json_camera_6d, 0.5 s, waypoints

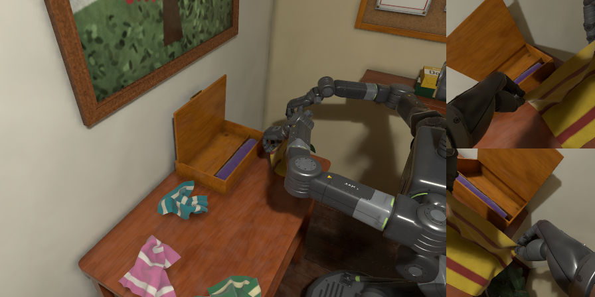R 321 -126 1520, -10 82 57, -93 -28 24, 0, tips 15 42 125, 20 53 126, 4 47 126, -12 47 122, -28 49 109. L 210 -6 1371, 0 71 70, 78 44 -45, 0, tips 13 -47 123, 24 -50 126, 4 -49 125, -12 -47 122, -28 -49 109. Camera 982, 0 -78 -62
{"right": {"position": [0.321, -0.126, 1.520], "rotation": [-0.353, 0.507, -0.786, -0.930, -0.279, 0.238], "gripper": 0.000, "thumb": [0.015, 0.042, 0.125], "index": [0.020, 0.053, 0.126], "middle": [0.004, 0.047, 0.126], "ring": [-0.012, 0.047, 0.122], "little": [-0.028, 0.049, 0.109]}, "left": {"position": [0.210, -0.006, 1.371], "rotation": [0.630, -0.547, 0.552, 0.777, 0.445, -0.446], "gripper": 0.000, "thumb": [0.013, -0.047, 0.123], "index": [0.024, -0.050, 0.126], "middle": [0.004, -0.049, 0.125], "ring": [-0.012, -0.047, 0.122], "little": [-0.028, -0.049, 0.109]}}

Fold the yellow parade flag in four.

{"right": {"position": [0.316, -0.123, 1.525], "rotation": [-0.353, 0.508, -0.785, -0.930, -0.282, 0.236], "gripper": 0.000, "thumb": [0.017, 0.065, 0.115], "index": [0.020, 0.038, 0.120], "middle": [0.005, 0.041, 0.122], "ring": [-0.012, 0.047, 0.122], "little": [-0.028, 0.049, 0.109]}, "left": {"position": [0.205, -0.003, 1.376], "rotation": [0.630, -0.547, 0.552, 0.777, 0.447, -0.444], "gripper": 0.000, "thumb": [0.017, -0.065, 0.114], "index": [0.020, -0.036, 0.120], "middle": [0.005, -0.043, 0.123], "ring": [-0.012, -0.047, 0.122], "little": [-0.027, -0.049, 0.109]}}
